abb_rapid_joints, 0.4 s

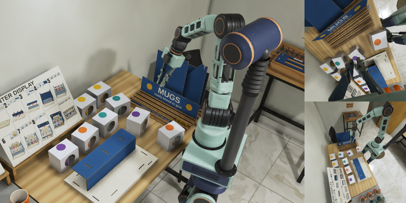R joints 74 11 30 120 13 48 -114, 358 -240 270, 23 15 -96, -86 50 -12, 13. Torso joints 443. Base. Camera -108 1189 1388, 26 -72 -64, -91 -40 9
MoveAbsJ [73.9,11.5,29.7,120.0,13.5,47.6,-114.3], vmax, fine, tool0;
g_MoveTo 13.3;
Set_torso [443.2];
Set_base [0.0,0.0,0.0];

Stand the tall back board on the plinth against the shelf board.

MoveAbsJ [78.0,19.4,24.0,104.3,14.3,54.2,-95.5], vmax, fine, tool0;
Set_torso [444.3];
